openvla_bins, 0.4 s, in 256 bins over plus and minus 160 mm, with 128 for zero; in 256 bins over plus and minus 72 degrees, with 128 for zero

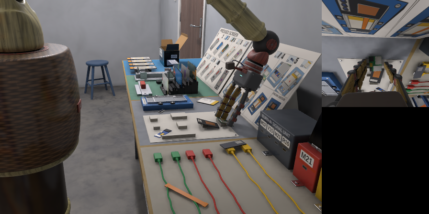R 231 35 1018, -41 88 24, 23 36 -91, 58. Camera 1217, 0 -94 -35

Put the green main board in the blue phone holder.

128 128 128 128 128 128 66
